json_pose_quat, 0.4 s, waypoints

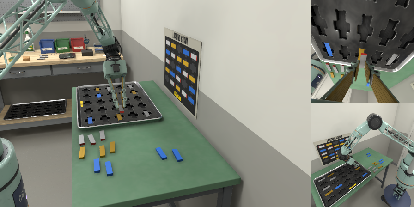R 566 511 85, 2 -58 -81, 100 3 0, 21. Base. Camera 380 -812 651, 26 88 -39, 96 -28 0
{"arm": {"position": [0.566, 0.511, 0.085], "rotation": [0.219, 0.663, 0.683, -0.213], "gripper": 0.021}, "base": [0.000, 0.000, 0.000]}

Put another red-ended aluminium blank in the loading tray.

{"arm": {"position": [0.558, 0.600, 0.078], "rotation": [0.214, 0.672, 0.676, -0.213], "gripper": 0.010}}
